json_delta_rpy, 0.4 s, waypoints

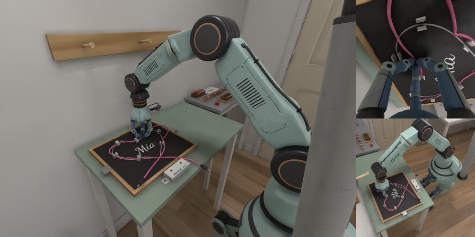R 532 62 807, -1 0 -100, -74 67 0, 7, tips 0 -12 146, 10 6 147, -10 6 146. Base. Camera -10 448 1271, 56 -66 -50, -75 -66 3

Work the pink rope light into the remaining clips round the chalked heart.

{"arm": {"position": {"x": -0.8, "y": 0.1, "z": -3.2}, "rotation": {"roll": 0.0, "pitch": 0.2, "yaw": 0.0}, "grip": 0.00, "thumb": {"thumb_x": 0.0, "thumb_y": 6.9, "thumb_z": 0.6}, "index": {"index_x": -5.9, "index_y": -3.3, "index_z": 0.5}, "middle": {"middle_x": 6.0, "middle_y": -3.6, "middle_z": 0.6}}, "base": {"forward": 0.0, "left": -0.4, "turn_left": 0.0}}
